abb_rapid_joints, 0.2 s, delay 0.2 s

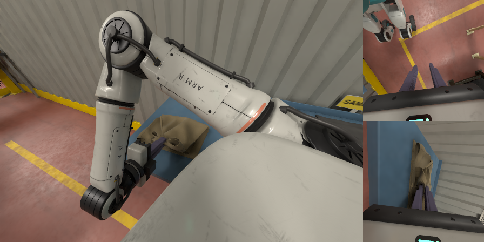R joints 113 -4 -139 116 -86 105 91, 374 -263 875, 27 -89 -36, 11 -34 93, 7. L joints 102 69 -82 122 105 -104 55, 357 299 958, 0 0 -100, 0 100 0, 40. Torso joints 282. Base. Head -52 41. Camera 122 -66 1258, 47 -59 -66, -78 -62 0
T_ROB_R: MoveAbsJ [112.5,-3.9,-138.8,116.3,-86.0,105.0,90.8], vmax, fine, tool0;
T_ROB_R: g_MoveTo 7.2;
T_ROB_L: MoveAbsJ [102.5,69.3,-81.6,121.9,104.8,-104.5,54.8], vmax, fine, tool0;
T_ROB_L: g_MoveTo 40.0;
Set_torso [281.6];
Set_base [0.0,0.0,0.0];
Set_head [-51.7,41.3];

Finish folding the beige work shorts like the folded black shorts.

T_ROB_R: MoveAbsJ [110.6,-6.3,-137.3,119.8,-83.1,105.7,97.6], vmax, fine, tool0;
T_ROB_R: g_MoveTo 5.5;
Set_base [0.0,0.1,0.0];
Set_head [-51.6,41.3];
